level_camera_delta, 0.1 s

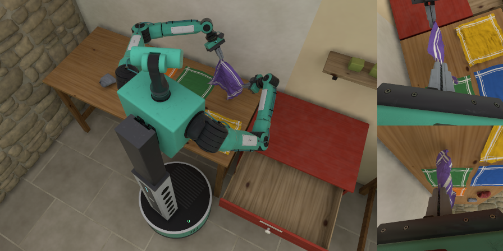R 311 1365 1116, -53 72 44, -49 17 -86, 2. L 153 1209 1216, 43 84 -34, -80 17 -58, 2. Base. Camera 2385, -3 85 52, 100 4 0

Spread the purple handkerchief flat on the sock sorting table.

R511489504499504492504 L499505509499489495498 B500500500
